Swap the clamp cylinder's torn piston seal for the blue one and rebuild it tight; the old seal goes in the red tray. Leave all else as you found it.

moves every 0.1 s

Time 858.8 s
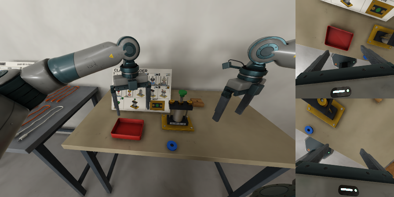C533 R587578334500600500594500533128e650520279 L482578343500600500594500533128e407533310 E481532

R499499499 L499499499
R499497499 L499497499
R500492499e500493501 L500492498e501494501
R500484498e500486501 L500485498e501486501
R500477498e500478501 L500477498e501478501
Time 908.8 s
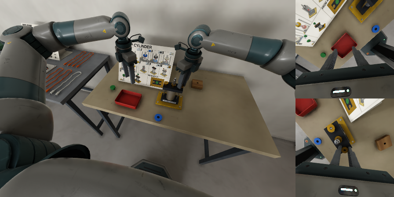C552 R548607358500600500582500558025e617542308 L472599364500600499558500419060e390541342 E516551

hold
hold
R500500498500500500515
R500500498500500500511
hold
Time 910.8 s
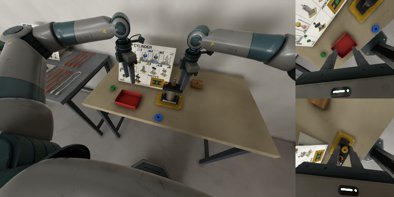C552 R548608358500600500495500400036e616537308 L472599364500600499558500419060e390541342 E516551

R501499498500564500500
R500499499501563500500e498493500
R500499499501563500500
R500499499500563500500
R501499498500564500500
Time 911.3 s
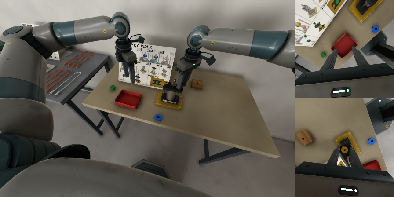C552 R548608358500600500420500440036e616534307 L472599364500600499558500419060e390541342 E516551

R501499499500564500500
R501499499501564500500
R500499499501563500500e497491500
R500499498500563500500
R500499498500563500500
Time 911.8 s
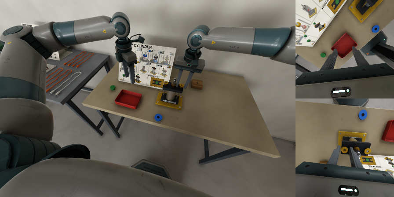C552 R548608358500600500410500543036e615530307 L472599364500600499558500419060e390541342 E516551

R500499498500564500500
R501499499500564500500
R501499499501564500500
R501498499501563500500
R500499498500555500500e496491500
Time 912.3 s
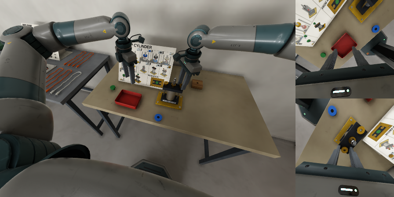C552 R548608358500600500486500599036e615527306 L472599364500600499558500419060e390541342 E516551

R500499498500535501500
hold
R501499499500504500500
hold
hold
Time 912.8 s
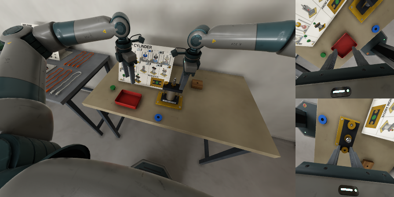C552 R548608358500600500517500599036e614525306 L472599364500600499558500419060e390541342 E516551

R501499499500500500464
hold
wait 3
R501498499
R501497499500491500500
R501497499500471500500
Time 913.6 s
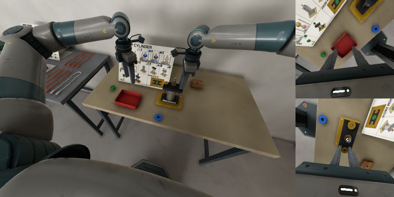C552 R548608358500600500514500599025e614525306 L472599364500600499558500419060e390541342 E516551

R501497499500451500500
R501497499500439500500
R501497499500436500500
R501497499500435500500
R500497499500435500500e500508502
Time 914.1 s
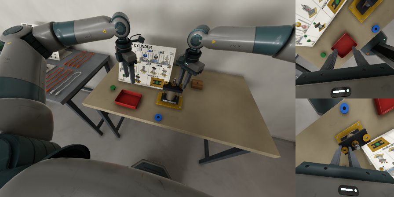C552 R548607358500600499443500582025e615529307 L472599364500600499558500419060e390541342 E516551

R500497499500434500500
R500497499500434500500
R500497499500434500500
R500497500500435500500
R500497500500435500500
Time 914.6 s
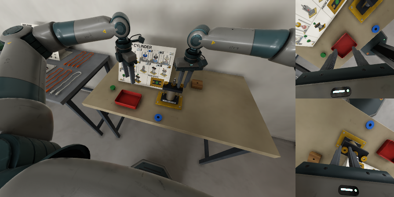C552 R548607358500600499401500485025e616533307 L472599364500600499558500419060e390541342 E516551

R500497500500435500500e500505501
R500497500500435500500
R499497499500435500500
R499497499500435500500
R499497499500435501500
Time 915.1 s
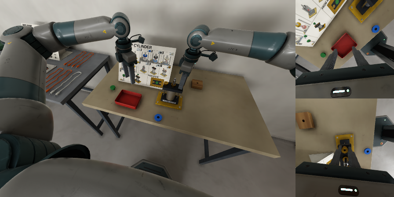C552 R548608358501600500459500409025e616536307 L472599364500600499558500419060e390541342 E516551

R499497499500435501500
R499497499500435500500
R499497499500435500500e499503501
R499497499500435500500
R499497498500435500500
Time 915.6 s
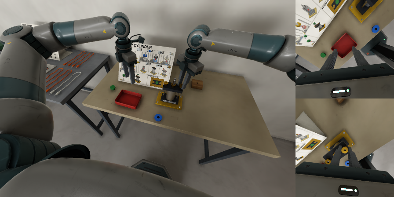C552 R548607358501600500555500416025e616538307 L472599364500600499558500419060e390541342 E516551

R499497498500435500500
R499497498499435500500
R500499498499444500500
R500499499500464500500
hold
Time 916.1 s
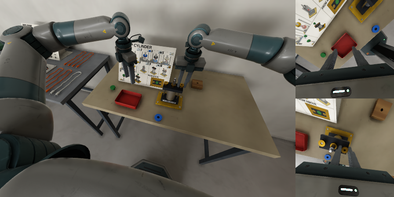C552 R548607358500600500599500485025e617540308 L472599364500600500558500419060e390541342 E516551

R500499498500496500500
hold
hold
R501486498 L501499498500500500476
R502474496500501500500
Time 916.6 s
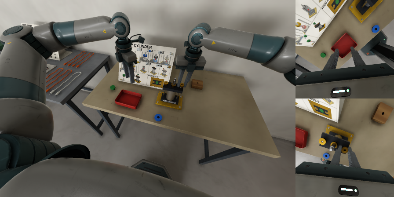C552 R548605358500600500600500493025e616540307 L472599364500600499558499419037e390541342 E516551

R506470490500504500500
R512477483500508500500
R519492474500514500500e522494483
R524504469500518500500e527499479
R526517466500521500500
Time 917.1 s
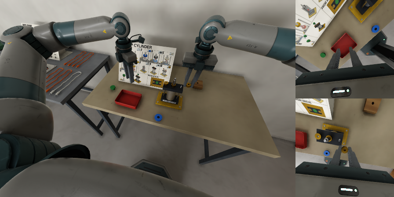C552 R555599349500600501597500475025e624535302 L472599364500600499558499419036e390541342 E516551

R525526467499521501500 L503498499
R523534469499522500500 L512497499
R521539471499522500500 L525497499
R519542473500522500500 L541496499
R520544474500522500500 L552495499e548493520
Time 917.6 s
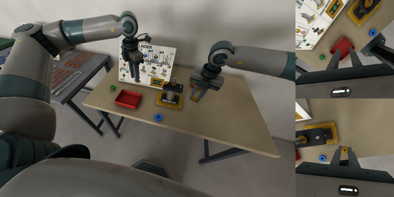C552 R565616337500600500583500444025e636543293 L482598364500600499558499419036e397540346 E516551

R519544474500522500500 L558493499e555492520
R519544474500522500500 L559493498e555491517
R517544475500521501500 L559494498
R516544477500519500500 L559494498
R511541484500513500500 L559493499
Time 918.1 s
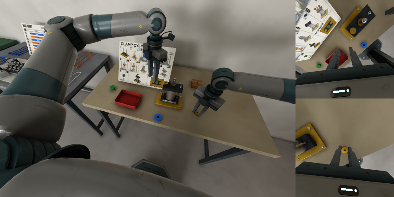C551 R572636327500600500561500421025e643555283 L508596364499600499559499419036e422537354 E516551

R506536490500507500500e503518494 L556495499
R502527496500503500500e501512498 L547501499501500499500
R500516498e499509500 L535508499
R498507499e499506501 L520514499
R498502499 L509516499
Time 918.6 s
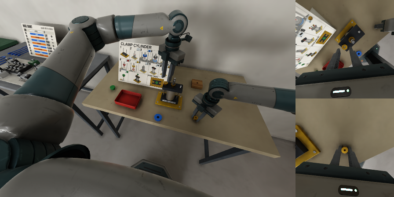C551 R573645325500600500557500418025e644561282 L525598364500600500559500419036e440537356 E516551

L502512499
hold
L499501500
hold
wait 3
L498499500
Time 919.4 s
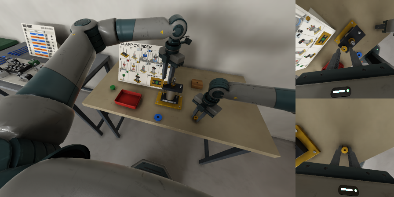C551 R574645325500600500557500418025e644561282 L526601365500600500558500419036e441539356 E516551

L497499500
hold
hold
hold
L499506500
L499513500
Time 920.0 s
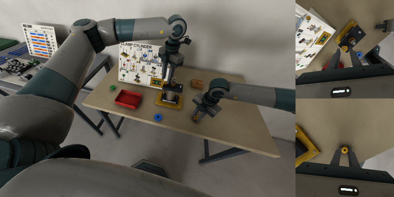C551 R574645325500600500557500418025e644561282 L525601365500600500558500419036e441539356 E516551

L499517500
L499516499
L500510499
hold
hold
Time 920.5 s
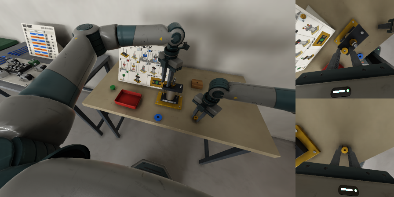C551 R574645325500600500557500418025e644561282 L525607365500600500558500419036e441543356 E516551

hold
R498501499500500500540 L499499499500500500464
R498501499500500500540
R498501499500500500540
R499499499500500500518
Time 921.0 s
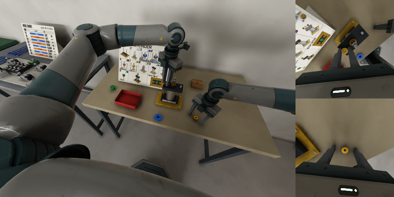C552 R573646325500600500557500418082e644561282 L525607365500600500559500419026e441543356 E516551

hold
hold
L499499499500497500500
L499499499500478500500
R499497500 L499499499500456500500
R500485500500501500500 L499499499500441500500e501496500
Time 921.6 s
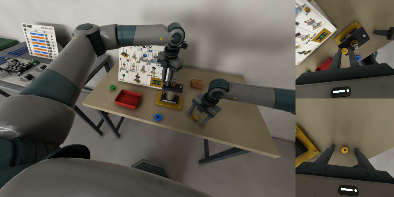C551 R573645325500600500557500418082e644561282 L525607365500600500576500435026e441542356 E516551

R502473500500503500500 L499499499500436500500
R506465501500508500500 L498499500500435500500
R510464501500514500500 L498499500500434500500
R513464503500518500500 L498499500500434500500e500494499
R515464503500521500500 L498499500500434500500
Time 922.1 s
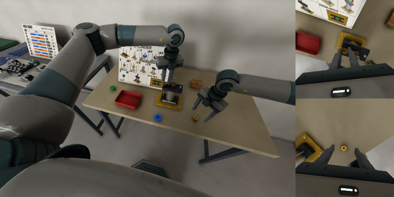C551 R577633326500600500545500411082e646554279 L525608365500600500596500528026e440541356 E516551

R516464504500522500500 L498499500500434500500
R516463504500523500500 L498499500500434500500
R516464503500523500500 L497499500500435500500
R515464503500523499500e505480491 L497499499500435501500
R516464503500522499500 L497499499500435501500
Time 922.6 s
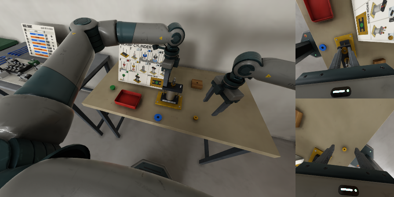C551 R584616328500600500511500401082e650546274 L526607365501600500527500596026e440538356 E516551

R516464503500522499500 L497499499500434501500
R515465503500522500500 L497499499500434500500
R514466503500521500500 L497499499500434500500e502493499
R511473502500517500500 L497499498500434500500
R508479501500512500500 L497499498500435501500
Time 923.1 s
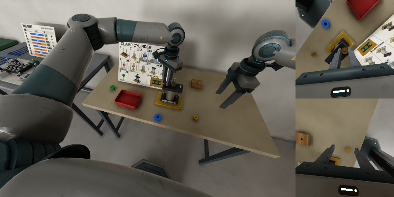C551 R591602329500600500479500402082e651538269 L526607365500600500433500574026e440535355 E516551

R504488501500507500500 L497499498500435501500
L497499498499435500500
R499498499 L497499498499434500500
L497499498499434500500e502490498
L498499498500434500500
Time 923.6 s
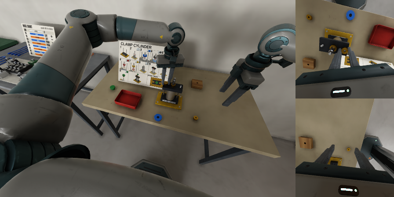C552 R593599330500600500473500404082e651537269 L525607365500600500402500482026e441532355 E516551

L498499498500435500500
L498499498500435500500
L498499498500438500500
L498499498500457500500
L498499498500478500500
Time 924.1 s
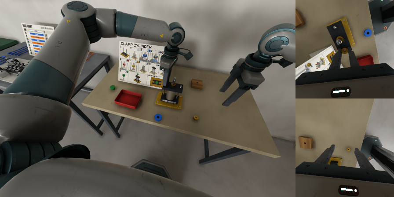C552 R593599330500600500473500404082e652537269 L525607365500600500451500413026e441527354 E516551

hold
hold
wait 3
R498499499
R497499500
hold
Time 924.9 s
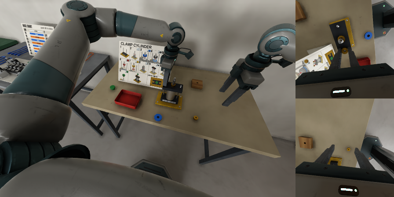C552 R593599330500600500473500404082e651537269 L525607365500600500461500408026e441527354 E516551

hold
R498498499
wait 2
L499499498500501500515
L499499498500501500510
hold
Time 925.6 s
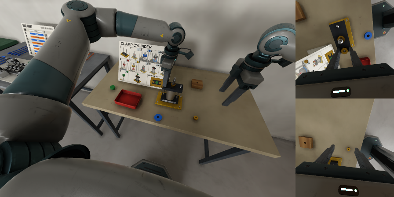C551 R592599330500600500473500404082e651537269 L525607365500600500461500408036e442527354 E516551

hold
L499500500500512500500
L498500500500532500500
L498499499500551500500
L498499499500561500500
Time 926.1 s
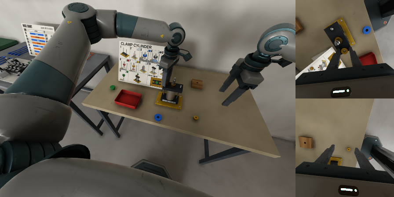C551 R592599330500600500473500404082e651537269 L525607365499600500434500425036e441529354 E516551

L499499499500563500500
L499500499500563500500
L499499499500563500500
L499499500500564500500e500506501
L499499499500564500500
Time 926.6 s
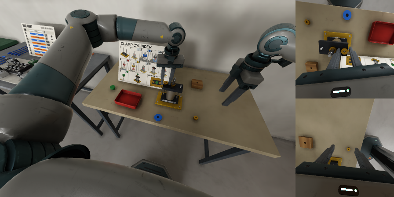C551 R592599330500600500473500404082e651537269 L525607365499600500401499513036e441533355 E516551

L499499499500564500500
L499499499500564500500
L499499499500563500500
L499499499499563500500
L499499499499563500500
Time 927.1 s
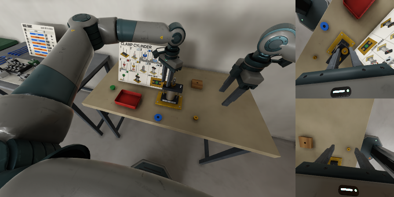C551 R592599330500600500473500404082e651537269 L525607365499600500456499590036e441536356 E516551

L499499499500564500500e500506501
L499499499500564499500
L499499499500564500500
L498500499500563500500
L499499500500563500500
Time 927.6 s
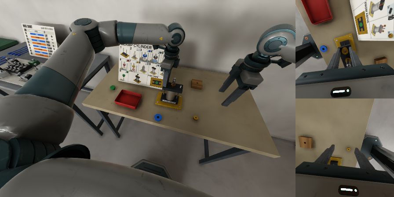C551 R592599330500600500473500404082e651537269 L525607365500600500550500587036e441539356 E516551

R499499499 L499499499500563500500
L499499499500564500500
L499500499500564500500e500503500
L499499499500564500500
L499499499500563500500
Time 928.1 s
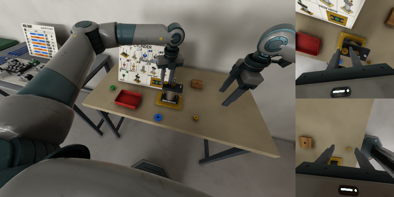C551 R592599330500600500473500404082e651537269 L525607365500600500599500516036e440540356 E516551

L498499499500563500500
L498499499500563500500
L498499499500564500500
L499499499500564500500
L499499499500552500500
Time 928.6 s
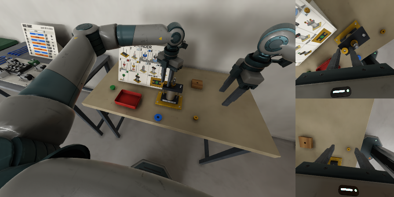C551 R592599330500600500473500404082e651537269 L525607365500600500561499421036e440543356 E516551

L499499500500531500500
hold
hold
hold
hold
L499499499500500500464
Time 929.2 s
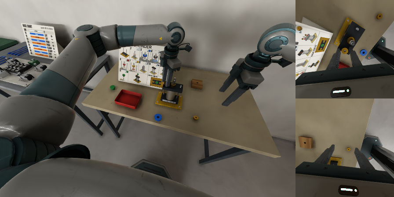C551 R592599330500600500473500404082e651537269 L525607365500600499537499407036e440543356 E516551

hold
hold
hold
L499499499501488500500
L499499499501467500500e502497500
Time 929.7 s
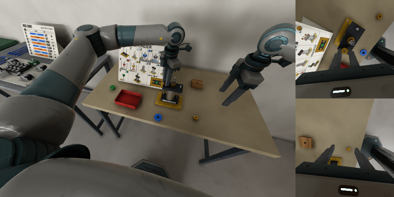C551 R592599330500600500473500404082e651537269 L525607365500600499540499408026e441543356 E516551

L499499499500449500500
L499499499500439500500
L499499499500437500500
L499499499500436500500e501494499
L498499500500437500500
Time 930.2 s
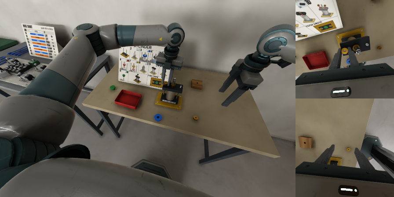C551 R592599330500600500473500404082e651538269 L525607365500600500593499463026e440542356 E516551

L498499500500437500500
L498499500500436500500
L498499500500436500500
L498499500500436501500
L498499500500436501500
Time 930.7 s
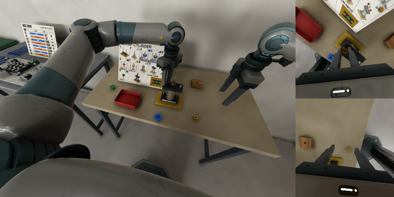C551 R592598330500600500473500404082e651537269 L526606365501600500577499564026e440539356 E516551

L497499499500436500500
L497499499500436500500
L497499499500437500500e503494500
L497499499500437501500
L497499499500437501500
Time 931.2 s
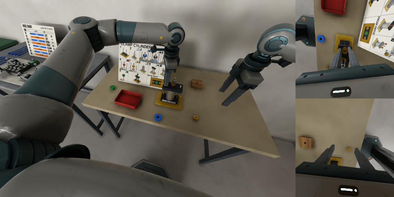C552 R592599330500600500473500404082e651537269 L525607365500600500489500599026e440537356 E516551

L497499499500436500500
L497499498500436500500e503494499
L497499498500436500500
L497499498500436500500
L497499498499437500500
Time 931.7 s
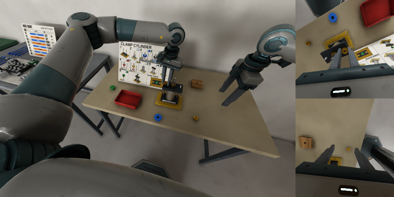C552 R592599330500600500473500404082e651537269 L525607365500600501411500546026e440534355 E516551

L497499498499437500500e503493499
L497499498499437500500
L498499498499436500500
L498499498500436500500
L498499498500436500500
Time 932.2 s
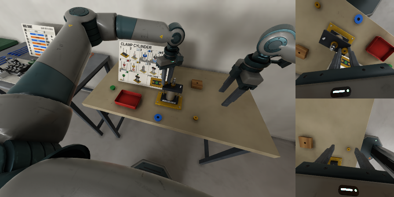C552 R592599330500600500473500404082e651537269 L525607365500600500408500461026e441531355 E516551

L498499498500437500500
L498499498500448500500
L498499498500469500500
hold
hold
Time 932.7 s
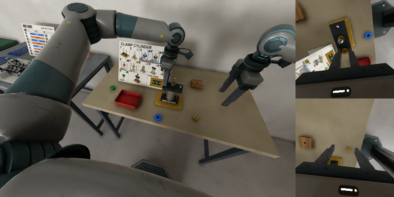C552 R592599330500600500473500404082e651537269 L525607365500600500461500408026e441528354 E516551

hold
L499499498499500500514
L499499498499500500510
hold
hold
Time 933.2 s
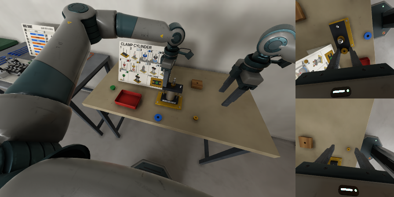C551 R592599330500600500473500404082e651537269 L525607365500600499461499408036e441529354 E516551

L499499500500504500500
L499499500500522500500e502501500
L498499499501543500500
L498499499501558500500
L498499499500562500500
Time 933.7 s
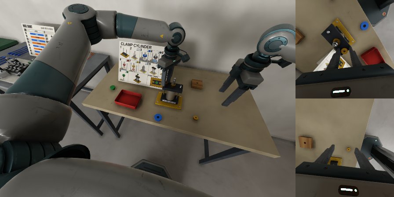C551 R592599330500600500473500404082e651537269 L525607365500600500421500439036e441529354 E516551

L499500499500563500500
L499500499500563500500
L499499499500564499500
L498499499500564500500
L499499499500564500500
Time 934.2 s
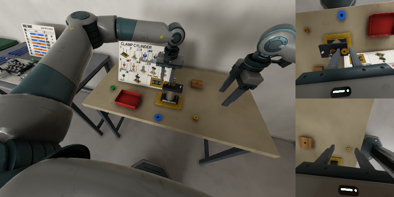C551 R592599330500600500473500404082e651537269 L525607365500600500405500532036e441534355 E516551

L499499499500564500500e502506501
L499499499500563500500
L499499499500563500500
L499500499500563500500
L499500499500564500500
